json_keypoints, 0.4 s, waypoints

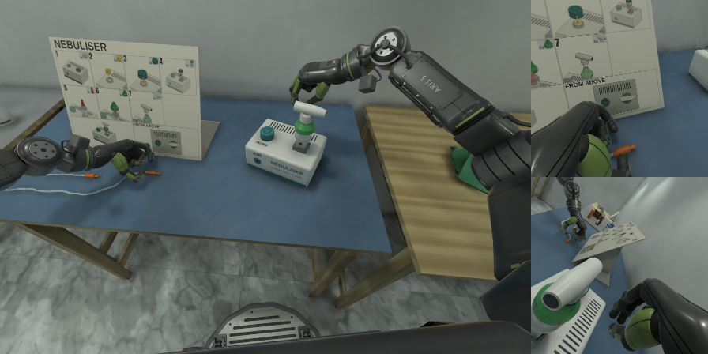R 602 -144 154, 18 24 -95, 38 87 30, 4, tips 15 37 124, 24 57 125, 6 56 126, -10 40 66, -21 39 60. L 524 284 24, -7 -54 -84, -98 18 -4, 20, tips 16 -22 106, 17 -72 107, 6 -44 75, -10 -40 66, -22 -39 60. Base. Camera 98 -6 491, 62 -5 -78, -8 -100 0
{"right": {"points": [580.1, -173.1, 268.4, 597.1, -154.4, 150.5, 606.3, -133.4, 157.6], "thumb": [15.3, 37.5, 124.2], "index": [24.1, 56.5, 125.4], "middle": [6.2, 56.3, 125.6], "ring": [-10.0, 40.1, 66.3], "little": [-21.4, 39.2, 59.7]}, "left": {"points": [532.5, 349.3, 124.2, 504.6, 287.8, 23.0, 544.3, 280.5, 24.5], "thumb": [16.4, -22.3, 106.1], "index": [16.7, -71.8, 107.4], "middle": [6.1, -43.6, 74.7], "ring": [-9.8, -40.4, 66.3], "little": [-21.6, -39.0, 59.9]}, "base": [0.0, 0.0, 0.000]}

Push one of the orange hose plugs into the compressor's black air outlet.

{"right": {"points": [580.2, -173.1, 268.3, 597.1, -154.5, 150.4, 606.4, -133.4, 157.5], "thumb": [15.3, 38.1, 123.6], "index": [24.2, 56.6, 125.4], "middle": [6.2, 55.6, 124.9], "ring": [-10.1, 40.1, 66.4], "little": [-21.2, 39.3, 59.8]}, "left": {"points": [530.4, 350.7, 102.5, 507.3, 288.9, 1.0, 539.7, 283.5, 2.2], "thumb": [17.4, -27.3, 106.1], "index": [17.7, -66.7, 107.4], "middle": [6.1, -43.6, 74.8], "ring": [-9.8, -40.4, 66.4], "little": [-21.5, -39.0, 60.0]}, "base": [0.0, -0.1, 0.001]}
